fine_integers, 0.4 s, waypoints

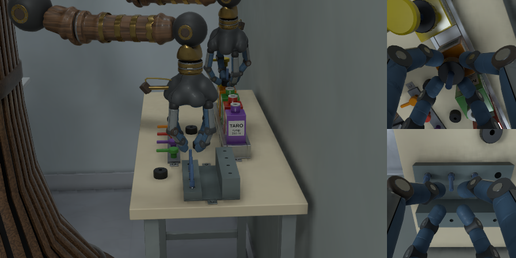R 502 -347 123, -1 0 -100, 71 70 0, 30, tips 0 -25 179, 25 0 179, 0 25 179, -25 0 179. L 637 125 157, 0 19 -98, 96 29 6, 36, tips 0 28 179, 29 1 179, 2 -28 177, -28 -1 178. Base. Camera 458 -1734 656, 3 94 -34, 100 -4 -1
50201,-34733,12327,-12059,-28951,7,2984,0,-2485,17853,2461,1,17912,-4,2460,17872,-2505,20,17923,63669,12485,15746,-17969,-24275,-2406,3626,0,2812,17909,2918,82,17882,217,-2774,17724,-2759,-88,17832,0,0,0

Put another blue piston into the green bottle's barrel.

50218,-34791,12348,-12005,-28811,24,3034,0,-2480,17850,2555,30,17822,-4,2470,17869,-2495,27,17926,63669,12536,16295,-10947,-28546,-2970,4229,0,3212,17909,3181,83,17939,117,-3044,17850,-3124,5,17839,52,-18,-4
